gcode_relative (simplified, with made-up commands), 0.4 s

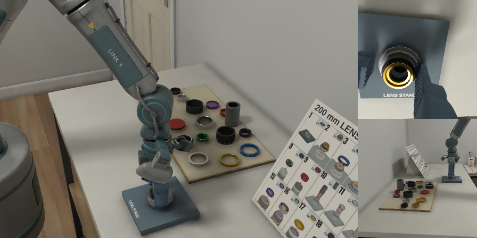R 432 -316 49, -2 -10 -99, -21 -97 10, 64. Base. Camera 172 -1038 757, 33 78 -53, 92 -40 0

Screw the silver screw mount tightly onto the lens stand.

G91 G1 X1.0 Y-3.0 Z0.1 A0.6 B-0.2 C3.3 S63.5
